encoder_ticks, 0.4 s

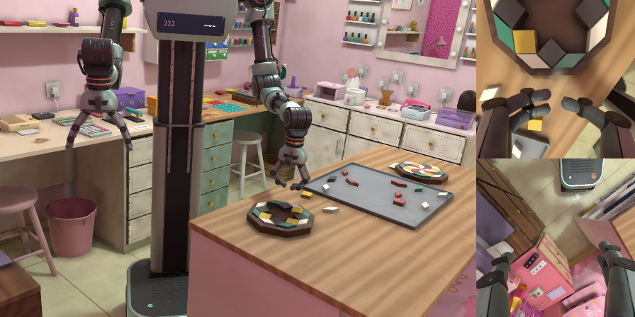R joints 29 7 85 7 -114 -91, 553 -284 241, 0 0 -100, 0 100 0, 126, tips 0 -75 146, 12 74 147, -12 74 147. L joints 7 8 83 8 -90 55, 453 293 62, 0 0 -100, -56 -83 0, 14, tips 0 16 130, 12 -14 131, -12 -14 131. Torso joints 931. Base. Camera 1734 -225 629, -91 24 -33, 23 97 8
2375,2126,3017,2123,751,1016,126,0,-75,146,12,74,147,-12,74,147,2122,2142,2994,2141,1027,2676,14,0,16,130,12,-14,131,-12,-14,131,931,0,0,2048

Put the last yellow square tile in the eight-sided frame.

2375,2127,3017,2123,752,1016,126,0,-75,146,12,74,147,-12,74,147,2042,2268,3053,2266,1047,2645,40,0,29,131,12,-28,131,-12,-28,131,931,0,0,2048
